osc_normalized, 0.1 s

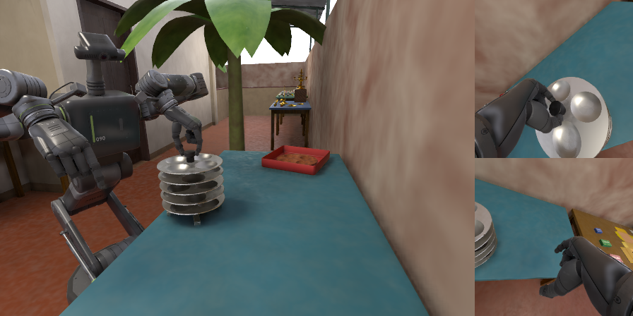R 589 -292 213, 0 21 -98, 100 0 0, 56, tips 15 -1 124, 15 95 125, 6 44 74, -10 40 66, -22 39 59. L 588 -4 203, 0 1 -100, -90 -44 0, 16, tips 15 -26 124, 14 -70 125, 7 -44 70, -10 -40 62, -21 -39 56. Base. Camera 1155 -502 407, -58 76 -30, 80 60 -3

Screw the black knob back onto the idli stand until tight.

[0.000, 0.000, 0.000, 0.000, 0.000, 0.000, -0.16, 0.000, 0.000, 0.000, 0.000, 0.000, 0.000, 0.000, 0.000, 0.000, 0.000, 0.000, 0.000, 0.000, 0.000, 0.000, -0.001, -0.002, 0.001, -0.002, 0.001, -0.329, 0.98, 0.000, 0.000, 0.000, 0.000, 0.000, 0.000, 0.000, 0.000, -0.011, 0.000, 0.001, -0.008, 0.000, 0.000, 0.000, 0.000, 0.000, 0.000]
